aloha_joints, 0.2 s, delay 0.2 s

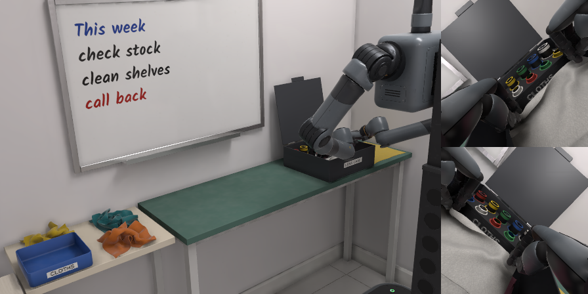R joints -11 35 -39 101 -36 -33 69, 483 -177 55, 33 -1 -95, 94 11 32, 0, tips 12 50 119, 23 39 120, 6 57 129, -13 48 121. L joints 24 31 -80 93 -32 -60 97, 486 4 54, 33 -1 -94, -93 13 -33, 0, tips 15 -38 123, 24 -48 124, 6 -51 125, -13 -48 121. Torso joints 760. Base. Camera -795 1445 740, 78 -55 -30, -59 -81 -5
[0.423, 0.548, -1.397, 1.616, -0.561, -1.051, 1.692, 0.00, 0.015, -0.038, 0.123, 0.024, -0.048, 0.124, 0.006, -0.051, 0.125, -0.013, -0.048, 0.121, -0.184, 0.606, -0.688, 1.764, -0.635, -0.579, 1.207, 0.00, 0.012, 0.050, 0.119, 0.023, 0.039, 0.120, 0.006, 0.057, 0.129, -0.013, 0.048, 0.121, 0.760, 0.000, 0.000, 0.000]

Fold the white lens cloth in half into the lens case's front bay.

[0.415, 0.541, -1.401, 1.591, -0.579, -1.038, 1.712, 0.01, 0.022, -0.074, 0.105, 0.022, -0.026, 0.112, 0.006, -0.039, 0.118, -0.013, -0.048, 0.121, -0.197, 0.589, -0.681, 1.739, -0.668, -0.557, 1.222, 0.01, 0.022, 0.074, 0.106, 0.022, 0.028, 0.114, 0.006, 0.037, 0.118, -0.012, 0.048, 0.121, 0.760, 0.000, 0.000, 0.000]
